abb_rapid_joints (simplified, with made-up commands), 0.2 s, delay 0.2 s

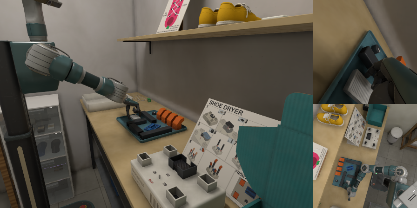R joints 60 -3 -93 71 20 -88 73, 544 132 24, 2 -33 -94, 100 4 0, 42, tips 15 7 124, 15 86 126, 7 44 74, -10 40 66, -21 39 59. Torso joints 751. Base. Camera 93 -1032 497, 45 84 -30, 88 -48 -1
MoveAbsJ [59.6,-3.4,-92.7,71.1,20.4,-88.4,73.1], v10, fine, tool0;
g_MoveTo 42.4;
Set_thumb [15.3,7.2,124.4];
Set_index [15.1,85.6,125.7];
Set_middle [6.6,43.6,73.7];
Set_ring [-9.6,40.2,65.6];
Set_little [-21.3,39.1,59.5];
Set_torso [750.6];
Set_base [0.0,0.0,0.0];

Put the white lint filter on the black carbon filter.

MoveAbsJ [59.5,-3.4,-92.8,71.1,20.3,-88.2,73.3], v10, fine, tool0;
g_MoveTo 33.2;
Set_thumb [15.3,12.2,124.4];
Set_index [15.1,81.2,125.7];
Set_middle [6.7,43.6,73.8];
Set_little [-21.2,39.1,58.9];
Set_base [-0.1,-0.1,0.0];
